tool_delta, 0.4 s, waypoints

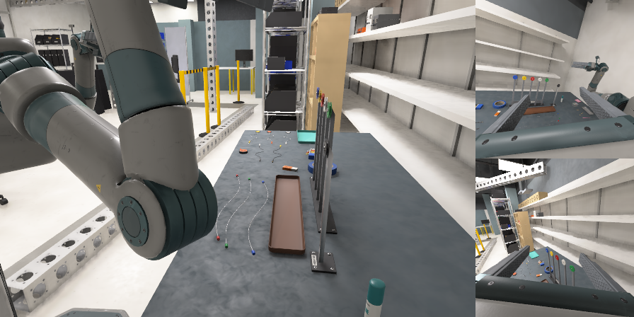R 2 -94 632, 67 13 73, 70 22 -68, 128. L -373 -20 1082, 81 7 -58, -52 -36 -78, 128. Camera 469, 0 33 94, 100 1 0

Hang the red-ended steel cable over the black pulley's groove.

R393498547505467487488 L500500500500500500500
